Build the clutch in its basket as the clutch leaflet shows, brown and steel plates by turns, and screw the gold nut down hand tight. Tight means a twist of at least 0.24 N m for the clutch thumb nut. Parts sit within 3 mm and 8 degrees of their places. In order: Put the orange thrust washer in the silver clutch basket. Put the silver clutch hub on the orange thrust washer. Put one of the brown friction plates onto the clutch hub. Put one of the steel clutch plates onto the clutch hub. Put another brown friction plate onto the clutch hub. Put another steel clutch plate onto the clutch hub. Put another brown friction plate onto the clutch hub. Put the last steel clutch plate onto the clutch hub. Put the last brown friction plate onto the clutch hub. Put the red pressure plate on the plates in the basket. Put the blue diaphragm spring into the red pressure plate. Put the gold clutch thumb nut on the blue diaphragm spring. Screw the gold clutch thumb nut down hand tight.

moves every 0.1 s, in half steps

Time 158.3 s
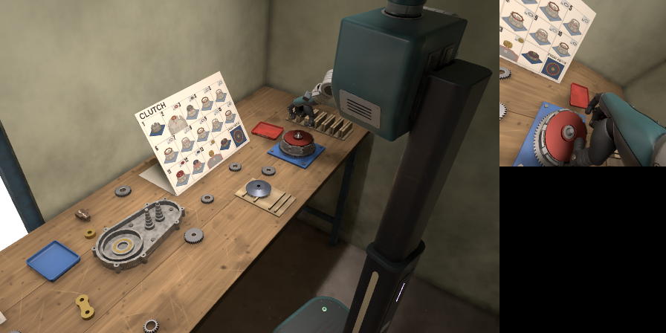C537 R550681561497600498436499577031t516516607i516579608m507543574r490541566l478539559e645635512

Rt502489514i502515515m498510530
Rt500480515i506523514m499537546
Rt496477509i507520508m500559540
Rt500484503m501546521
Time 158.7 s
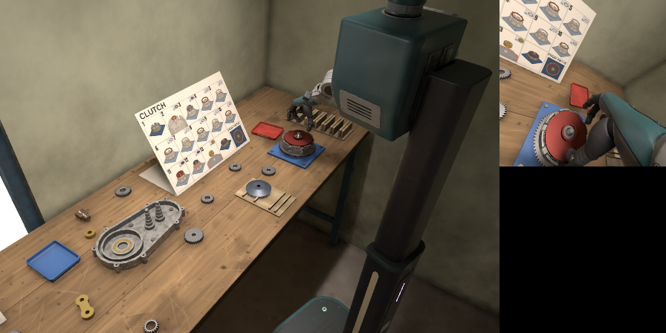C537 R550681561497600498436499577078t516496624i521603624m505576621r490541566l478539559e645635512

Rt500493500i503503500m501527503
Rt501497499m501511499
hold
hold
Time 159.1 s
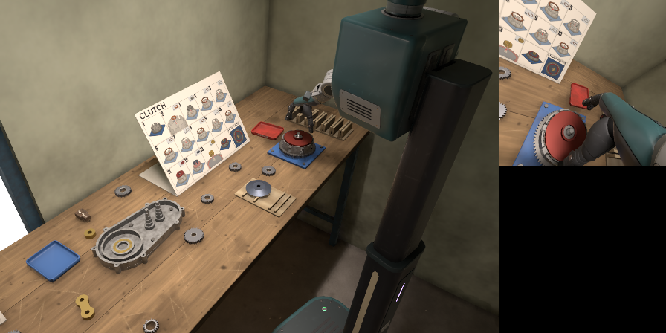C537 R550681561497600498436499577096t516488623i524606624m506605625r490541566l478539559e645635512

Rt499499500
hold
hold
R488500479500498500500t500504501i500497501m500497500
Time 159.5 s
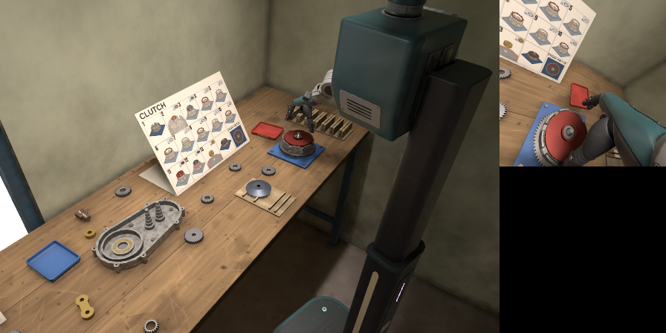C537 R550681561497600498436499577096t515487623i524606624m506606625r490541566l478539559e645635512

R477502457500494500500
R460504432502492499500
R451504419502490499500
R446504408502488499500
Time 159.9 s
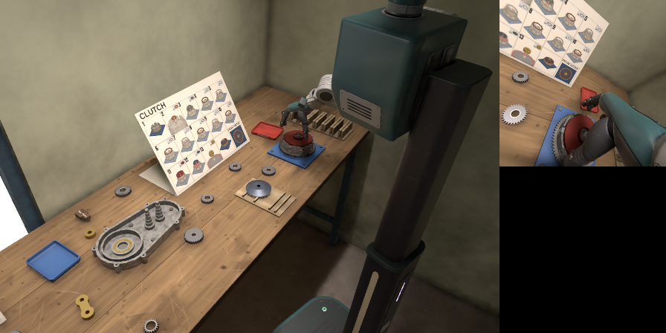C537 R543682549497600499432499573096t515491624i524603625m506603625r490541566l478539559e641640508

R446504408502486499500
R444504406502488499500
R443504408500488500500
R444506406500488500500
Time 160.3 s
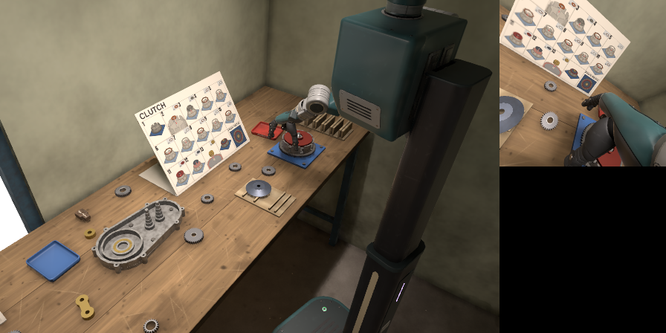C537 R531683530498600499425499567096t515491624i524603625m506603625r490541566l478539559e633646500

R446506408503488500500e458520469
R448512411502488499500
R451520419502488499500
R457536429500490500500
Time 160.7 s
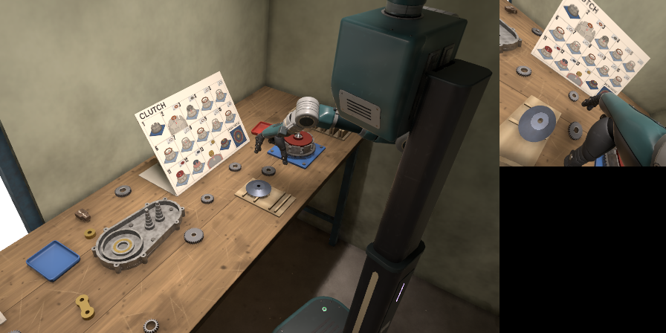C537 R520686512499600500420499560096t515491624i524603625m506603625r490541566l478539559e624650493

R465550439500490500500
R471560449500492500500
R475562456501492502500
R480554462501494502500
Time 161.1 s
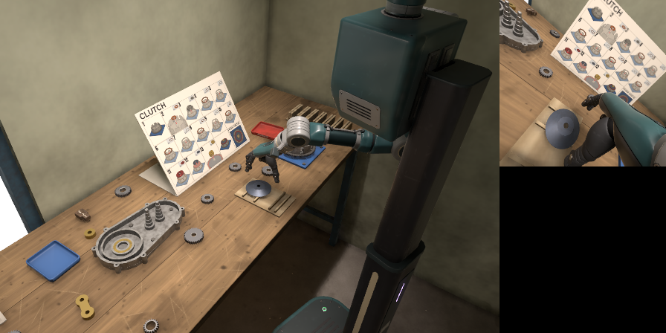C537 R514698502499600501416499555096t515491624i524603625m506603625r490541566l478539559e619652487

R485540471500496500500
R492520483500498500500
hold
hold
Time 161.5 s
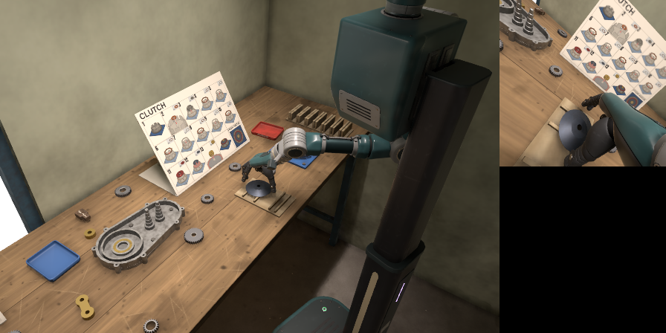C537 R512703498499600501415498553096t515491624i524603625m506603625r490541566l478539559e617653485

hold
hold
R498504501
R498508504
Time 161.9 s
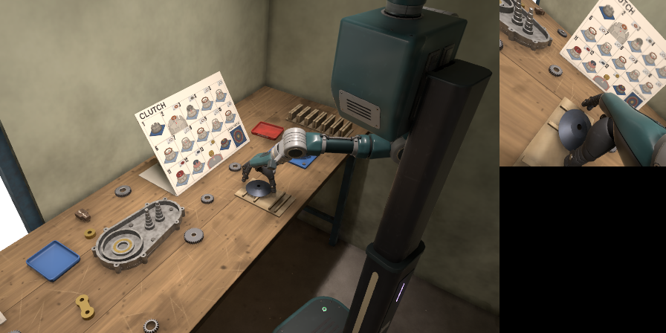C537 R512703499499600501415498553096t515491624i524603625m506603625r490541566l478539559e617653485

R497510505
R498510501
R499510498
R500512497
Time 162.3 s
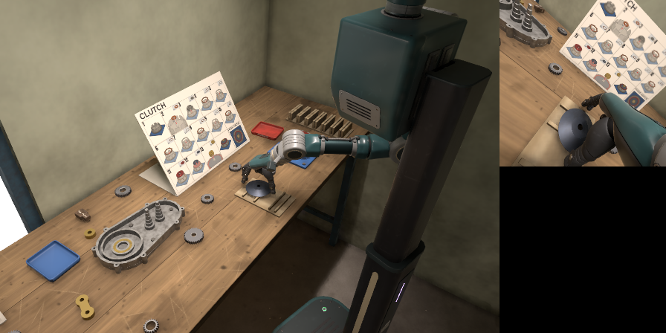C537 R511706499499600501415498553096t515491624i524603625m506603625r490541566l478539559e617653485

R500512497
R500512497
R500512497
R500512497
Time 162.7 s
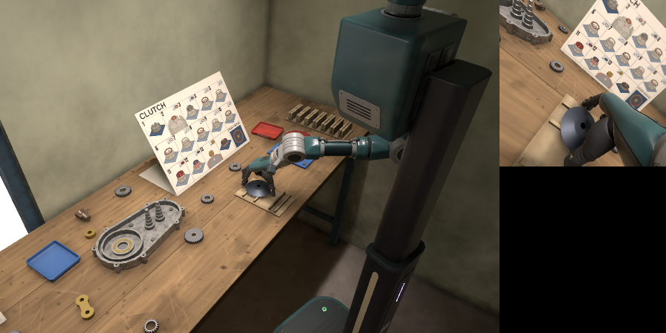C537 R511708499499600500415499553096t515491624i524603625m506603625r490541566l478539559e617653485

R499512498
R499510498
R500500497
Rm500501501
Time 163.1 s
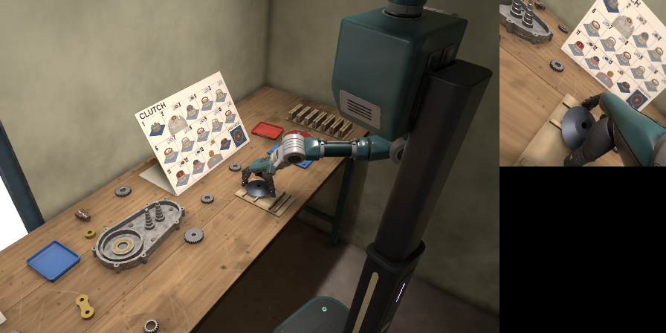C537 R511709499498600501415498553096t515491624i524603625m506603625r490541566l478539559e616653484

hold
hold
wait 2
R492500503t501501500
R486500508
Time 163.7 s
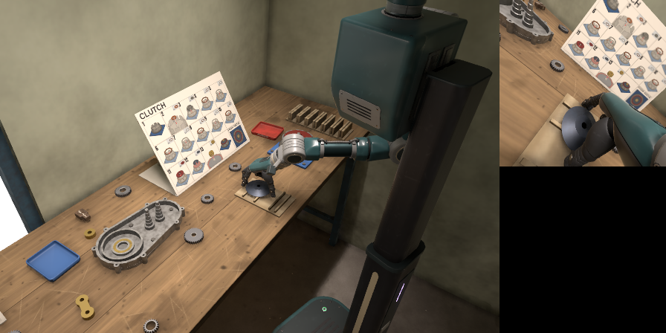C537 R511709499498600501415498553096t515491624i524603625m506603625r490541566l478539559e616653485

R481500512
R482498509
R487498505t500503500
R496500501t500505501
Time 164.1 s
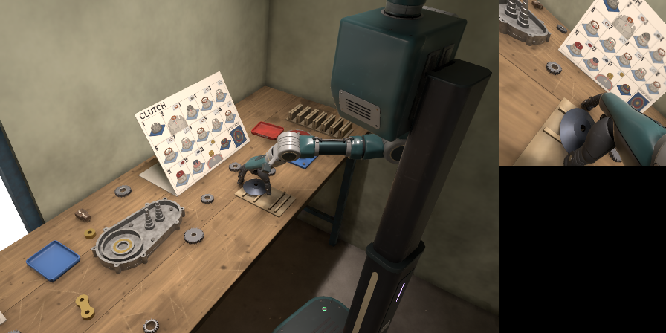C537 R508709502499600500415499553096t516491623i524603625m506603626r490541566l478539559e613653486

R505500496t500502501
R508500494
R505500493t500499500
Rt500500499
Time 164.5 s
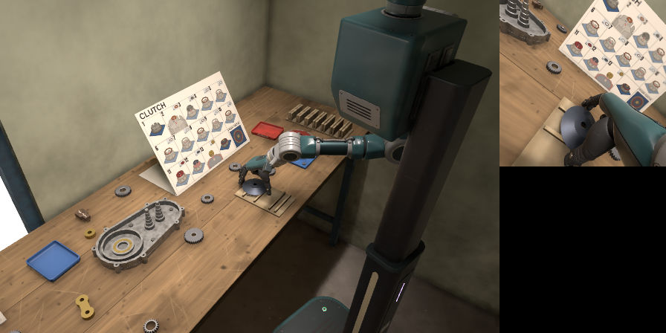C537 R509709501499600501415498553094t516494624i524603625m506603626r490541566l478539559e614653486

Rt500501500
Rt500505502i500497500m500498500
Rt500506501i500495500m500496500
R500500497t500505500i500495500m500496500
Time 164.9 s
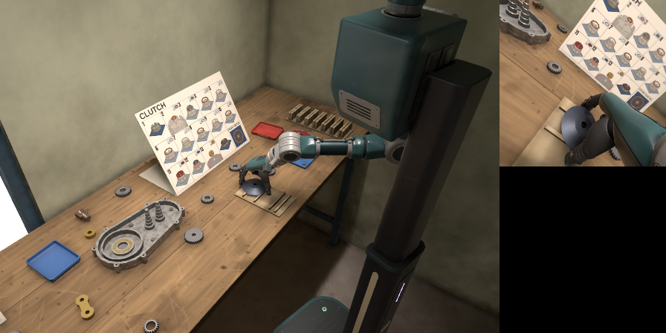C537 R509709501499600500415499553090t515496625i524599626m506601626r490541566l478539559e614653486

Rt500502499i500495500m500496500
Rt500502500m500495500
Rt500501500i500499500m500500499
Rt500504501i500499500m501500500r500500499l501500499
Rm500501500r500500498l501500498
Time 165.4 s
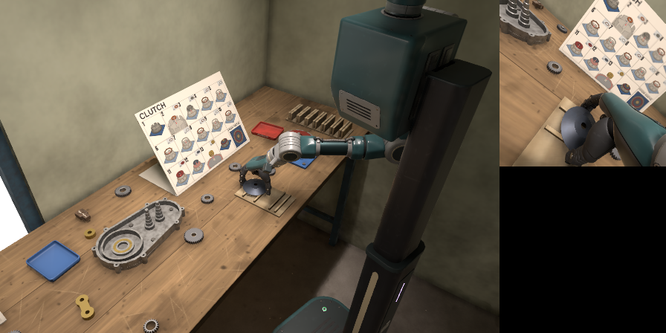C537 R509709501499600500415499553085t515497624i524596625m506598625r490541566l478539559e614653486

Rt500505500i500498500m500499500r500500497
Rl500500498
Rr500500498
Rt500506501i500497501m500498501
Rm500497500
Rm500498500
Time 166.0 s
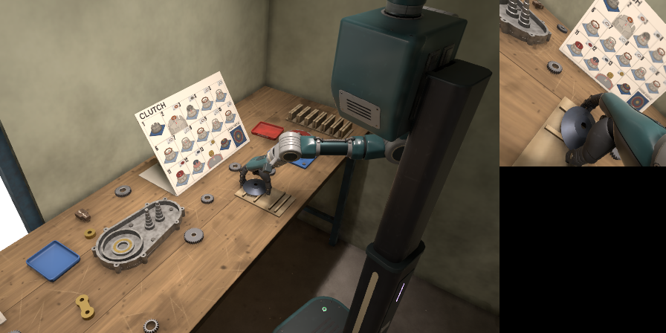C537 R509709501499600500415499553083t515498624i524595626m506596626r490540562l479539556e614653486

R499496498
R499490498
R500480500i499497500
R504470502r500501499
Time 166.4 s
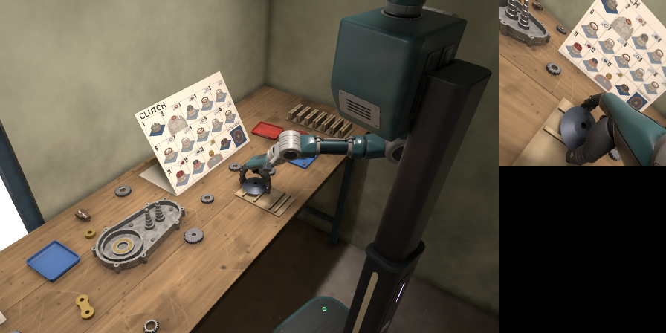C537 R509707501499600500415499553083t515498624i524596626m506596625r490540562l479539556e614653486

R510448510502504499500
R515430519502506499500
R523422533500508500500
R531428547500510500500
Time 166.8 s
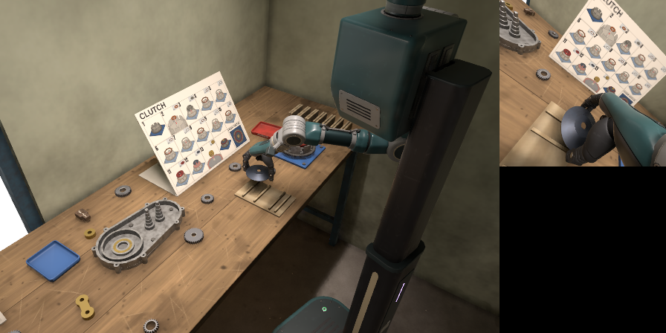C537 R512694506499600501417498556083t515498624i524596625m506596625r490541561l479539556e617652488

R543450561500510500500e531488537
R551474575502512499500e542484541
R559490586502512499500e549482540
R561496587500512500500e551480536
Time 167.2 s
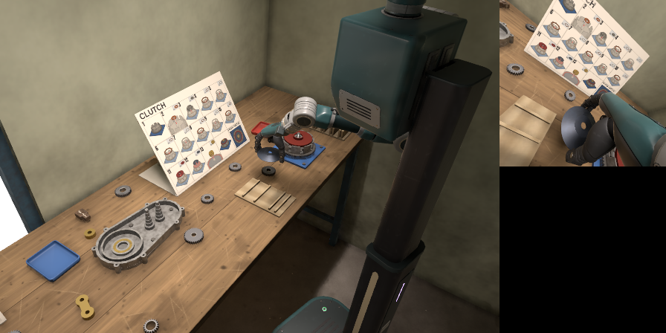C537 R522687521499600501422498563083t515498624i524596625m506596625r490541561l479539556e625649495

R563498587500512500500e551476536
R562498589500514500500e550474535
R562500589502514499500e547472534
R562504589502512499500
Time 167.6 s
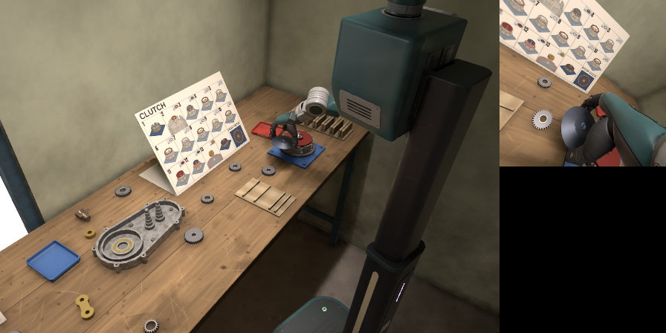C537 R536687540499600501429498570083t515498624i524596625m506596625r490541561l479539556e635644503

R562510586502512499500
R559516581500512500500
R546518565500510500500
R534516547500508500500
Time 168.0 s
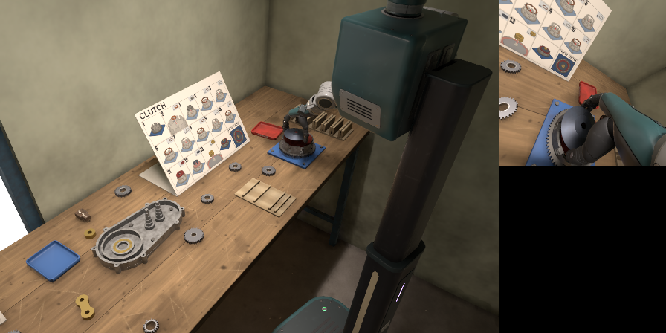C537 R547690557499600501434499575083t515498624i524596625m506596625r490541561l479539556e642639508

R519510524
hold
hold
hold
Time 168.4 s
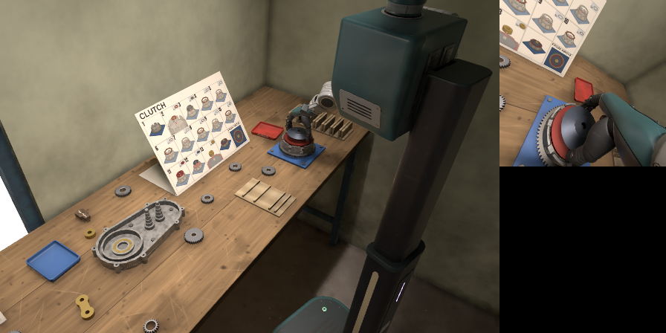C537 R550691561499600501436499577083t515498624i524596625m506596625r490541561l479539556e643638508

R500500497
R500506497
R499508496
hold
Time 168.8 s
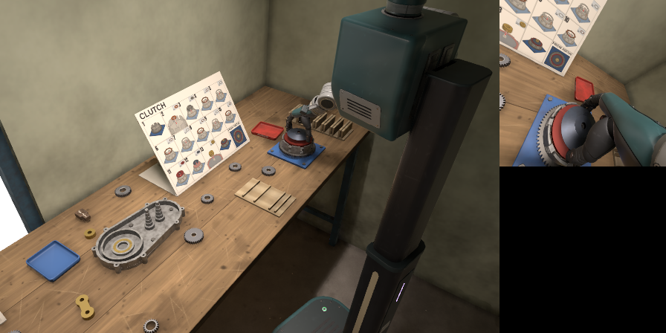C537 R550692561499600501436499577083t515498624i524596625m506596625r490541561l479539556e643639508

R499502496
R500506497
R500510497
R499510498
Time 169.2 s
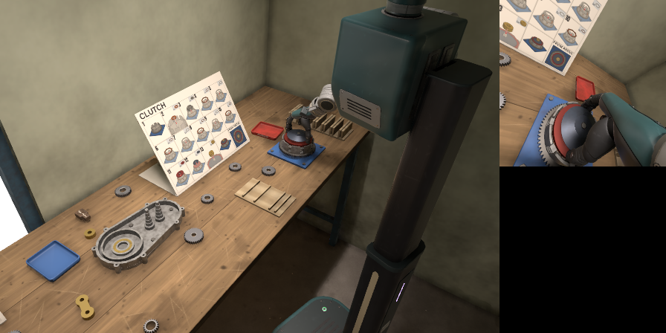C537 R550694560499600501436498577083t515498624i524596625m506596625r490541561l479539556e643639508

R500498497
hold
hold
hold
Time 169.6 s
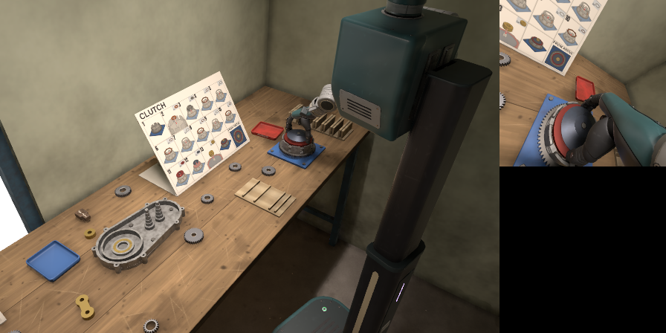C537 R550693561499600501436499577083t515498624i524596625m506596625r490541561l479539556e643639508

hold
hold
Rt500504500i500497500
Rt500501500i500499500m500499500
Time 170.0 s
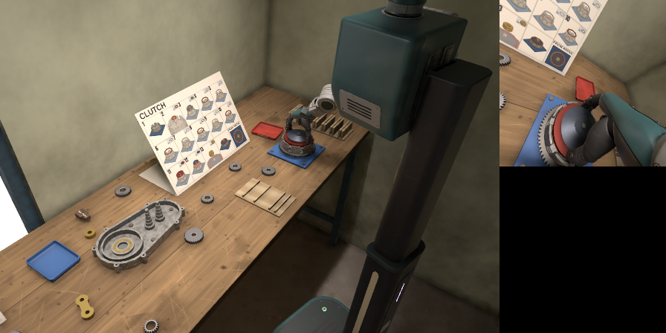C537 R550693560499600501436499577083t515498624i524596625m506596625r490541561l479539556e643639508

Rt500499500i500501500m500501500
Rt500499500i500502500m500502500
Rt500498500i500502500m500503500
Rt500497500i500503500m500503500
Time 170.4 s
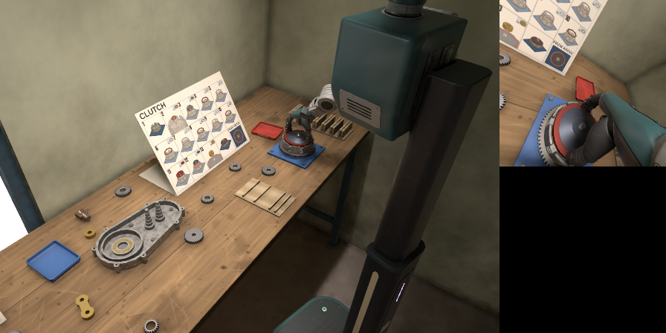C537 R550693560499600501436499577086t515497624i524597625m506598625r490541561l479539556e643639508

Rt500494500i500503501m500506500r500500501l500500501
Ri500505500m500504500r500500502l500500502
hold
Rr500500502l500500502
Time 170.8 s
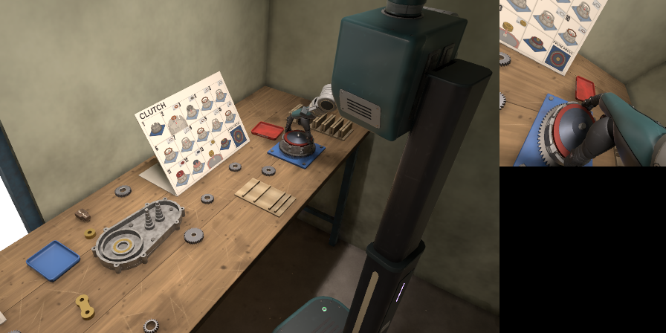C537 R550693560499600501436499577096t515491624i524603625m506603625r490541563l478539558e643639508

R500496497r500500502
R500486497
R500472497r500499501
R498458497r500499501
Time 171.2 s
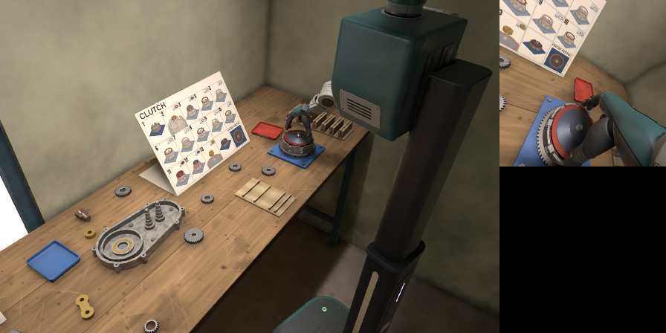C537 R550690560499600501436499577096t515491624i524603625m506603625r490541565l478539559e643638508

R499450498
R499454498
R500466497
R499482496
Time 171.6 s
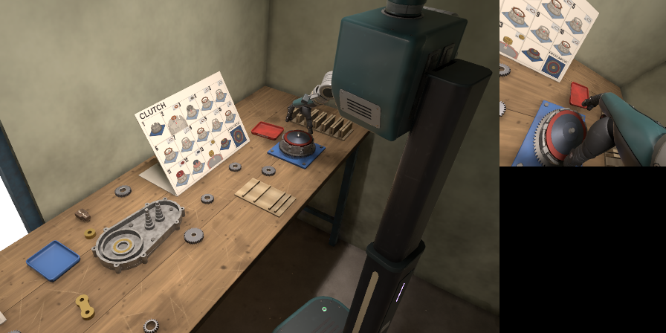C537 R550681560499600501436499577096t515491624i524603625m506603625r490540566l478539559e644637510

hold
hold
hold
B500503501
B501509503
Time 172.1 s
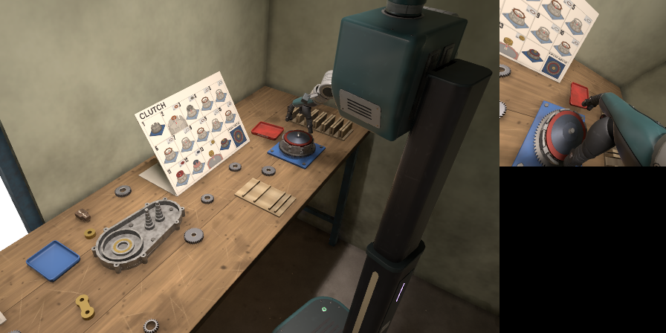C537 R549681560499600501436499577096t515491624i524603625m506603625r490540566l478539559e644637511

B502519507
B503529510
B503539513
B504547516
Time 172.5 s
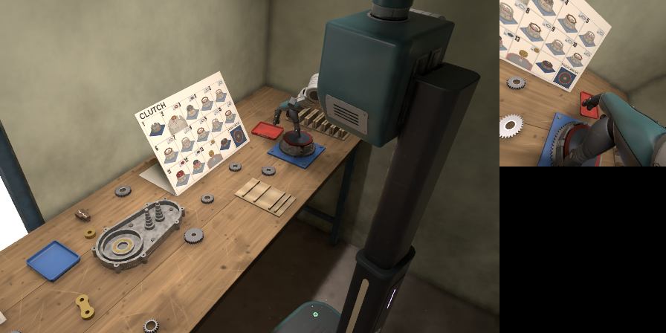C537 R535681551499600501433499575096t515491624i524603625m506603625r490540566l478539559e633637506

B505554519
B505560521
B505565523
B506568524
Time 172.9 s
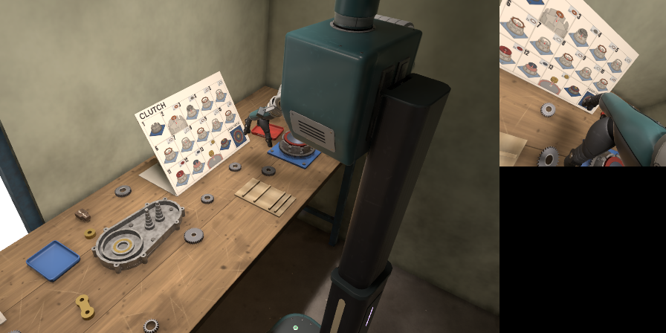C537 R507681533499600501429499570096t515491624i524603625m506603625r490540566l478539559e609637494

B506570525
B506572525
B505572525
B506570524
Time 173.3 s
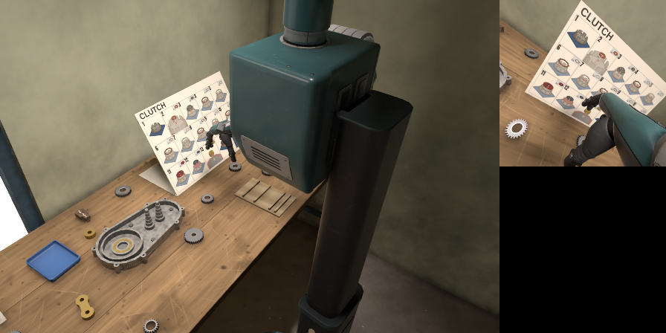C537 R476681509499600501424499565096t515491624i524603625m506603625r490540566l478539559e581637478

B505566523
B505562522
B504556520
B504549517
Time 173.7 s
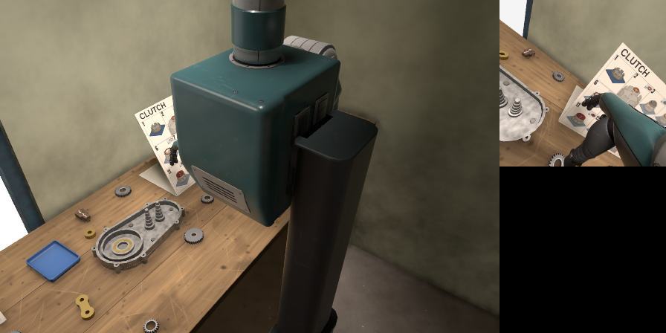C537 R451681487499600501420499560096t515491624i524603625m506603625r490540566l478539559e557636462

B504541514
B503533512
B503524509
B502514505
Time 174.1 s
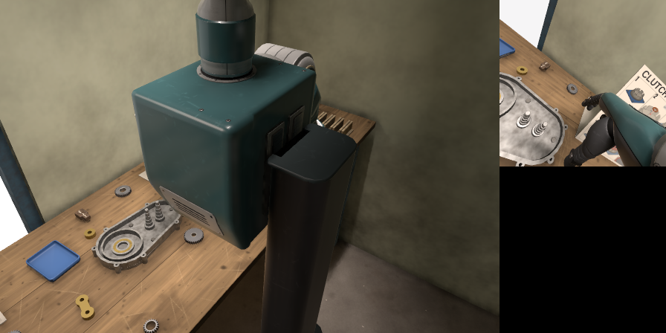C537 R439681476499600501418499557096t515491624i524603625m506603625r490540566l478539559e544636453

hold
hold
hold
hold
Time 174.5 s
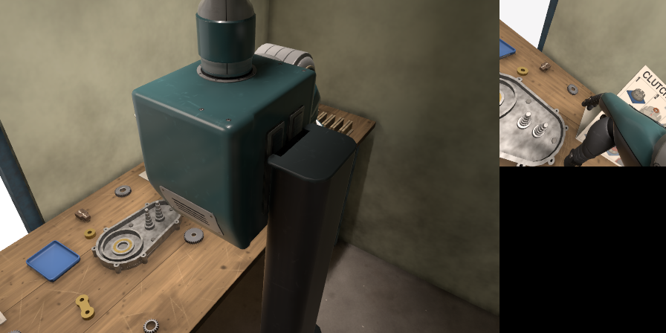C537 R439681476499600501418499557096t515491624i524603625m506603625r490540566l478539559e543636452

hold
hold
hold
hold
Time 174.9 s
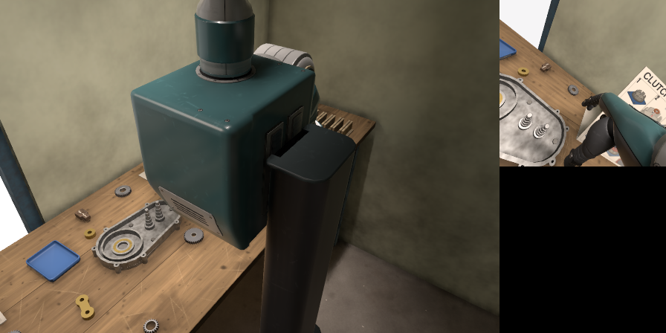C537 R438681476499600501418499557096t515491624i524603625m506603625r490540566l478539559e542637452

hold
R490500490500492500500t500505500i500495500m500496500
R475502481500484500500t500510500i500490500m500490500
R460502475500474500500t500512500i500488500m500488500
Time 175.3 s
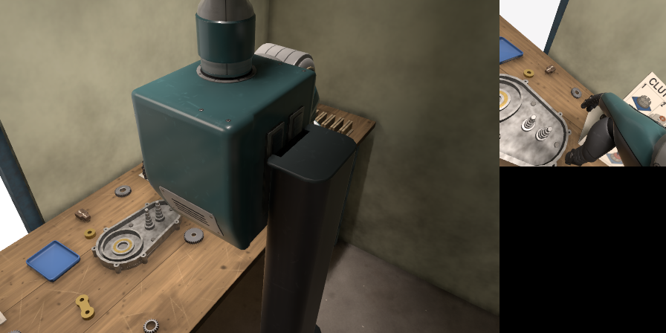C537 R435682474499600500414499551083t515498624i524595625m506596625r490540566l478539559e541637453

R453502469500468500500t500512500i500488500m500488500
R446500466500464500500t500513500i500488500m500488500
R444500465500462500500t500513500i500488500m500488500
R444498465500462500500t500505500i500494500m500492500
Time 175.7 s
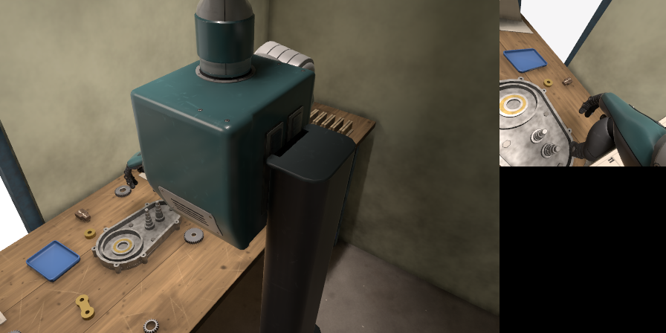C537 R424682467500600501404499527053t515513624i524580625m506581625r490540566l478539559e532636458

R446498464500462500500t501509500i500496500r500500499
R446498464498462501500t500499500r500500501
R446500466498462501500t500503500i500496500m500496500
R446498466500464500500t500509499i500494500m500494499r500500499l501500500
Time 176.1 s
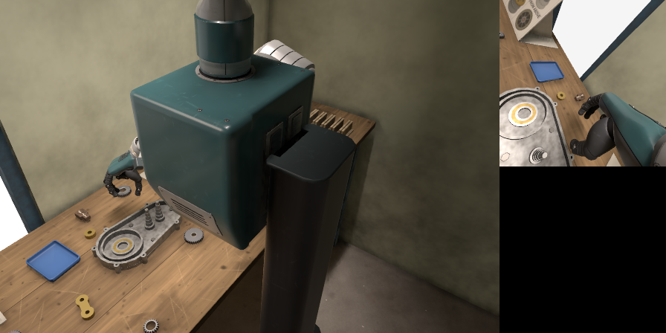C537 R412682460500600500400500499046t515516624i524577625m506577625r490540566l478539559e521635461

R444498465500464500500t501523495i499488498m500488497r500500497l501500498
R446498464498462501500t500503500i500498500m500498500r499500500l501500500
R447502465498462501500t500492501i500504500m500503501r500500501l500500501
R448512467500462500500
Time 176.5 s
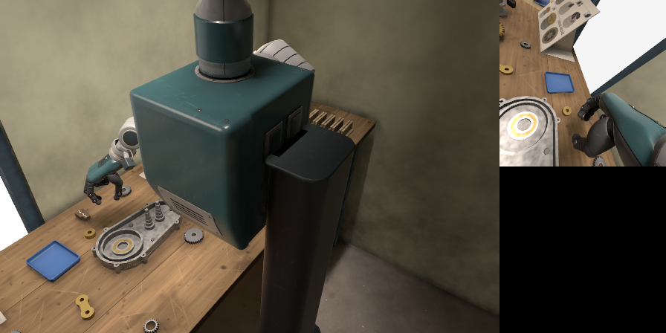C537 R401682454500600500404500472037t515522624i523574625m506574625r490540566l479539559e508634463

R451526467500464500500
R457544471501464502500
R461560472501462502500
R462568474500462500500
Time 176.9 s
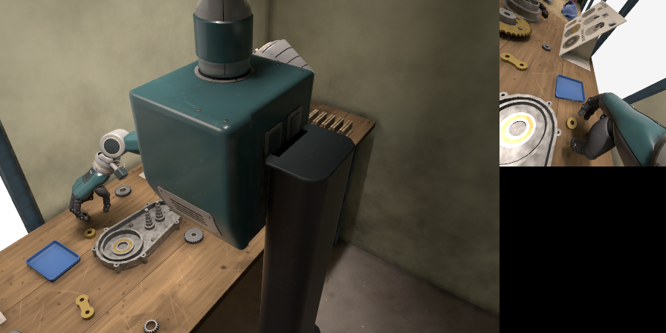C537 R391693448500600500415500447043t515518624i523576625m506575625r490540566l479539560e494633460

R463568476500464500500
R470558478500472500500
R479542483501478502500
R490520490501488502500
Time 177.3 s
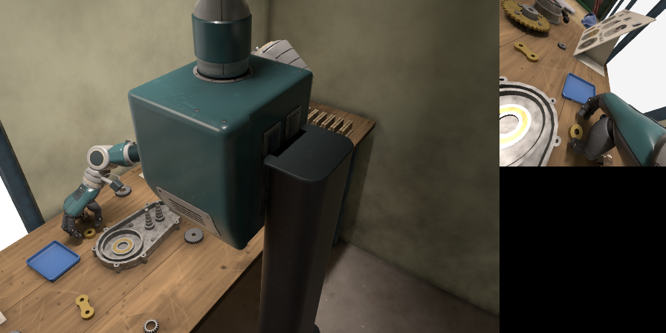C537 R385704445500600500427500432043t515518624i523576625m506575625r490540566l479539560e480632452

R498506497
hold
hold
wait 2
R502500499
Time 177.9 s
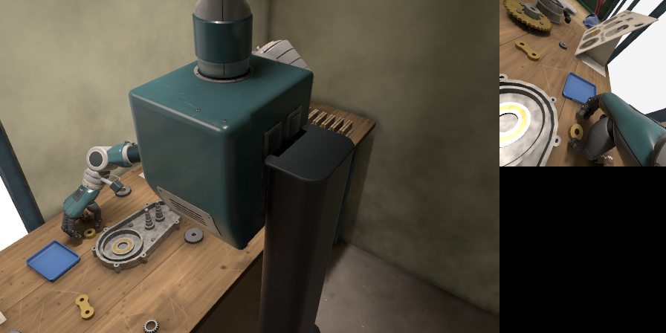C537 R385704445500600500427500432043t515518624i523576625m506575625r490540566l479539560e478632452

R501504502
R502506506
R501506504
R502508503
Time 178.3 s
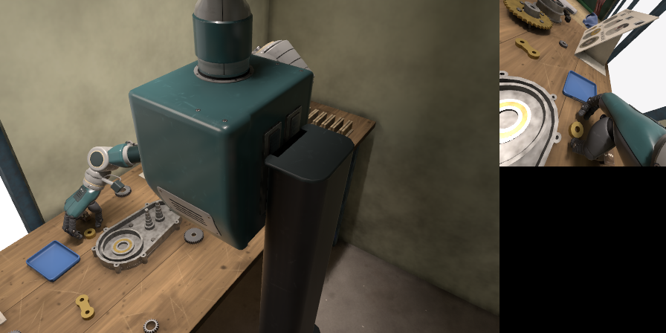C537 R385705446500600500427500432043t515518624i523576625m506575625r490540566l479539560e478632451

R502510499
R500512497
R500512497
R500510497
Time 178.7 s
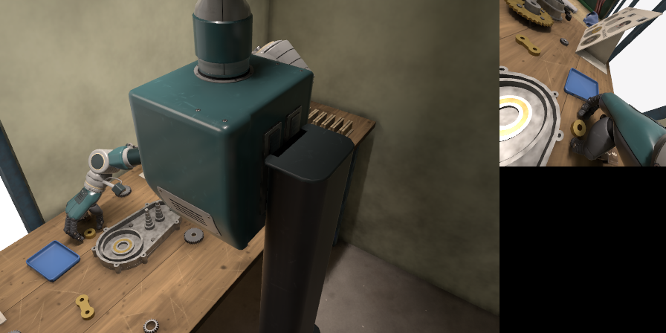C537 R385708446500600500427500432043t515518624i523576625m506575625r490540566l479539560e476632450

R502510496
R502510496
R503510498
R502498499
